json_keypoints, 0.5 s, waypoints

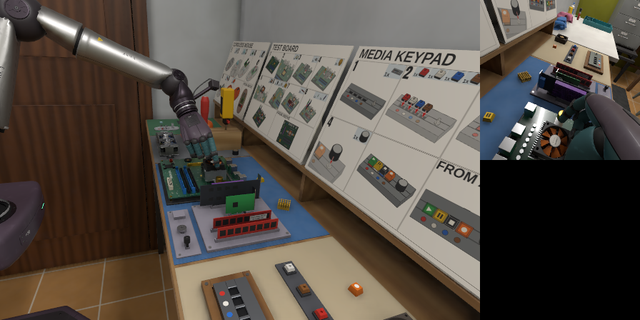R 596 20 74, 35 -2 -94, -2 -100 1, 40, tips 15 9 124, 16 84 125, 6 44 73, -10 41 64, -21 39 59. Base. Camera 404 -673 372, 34 86 -38, 94 -34 6
{"arm": {"points": [554.1, 22.2, 186.7, 596.9, 50.2, 74.1, 595.7, -9.5, 74.7], "thumb": [15.3, 9.3, 124.3], "index": [15.5, 84.3, 125.4], "middle": [6.1, 43.7, 73.2], "ring": [-9.8, 40.8, 64.2], "little": [-21.3, 38.9, 58.8]}, "base": [0.0, 0.0, 0.000]}

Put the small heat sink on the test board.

{"arm": {"points": [611.5, -45.6, 229.8, 643.5, -21.8, 113.4, 658.5, -73.4, 119.5], "thumb": [14.4, 12.9, 124.3], "index": [14.5, 80.8, 125.5], "middle": [6.1, 43.7, 74.6], "ring": [-9.8, 39.9, 66.3], "little": [-20.5, 38.9, 59.3]}}
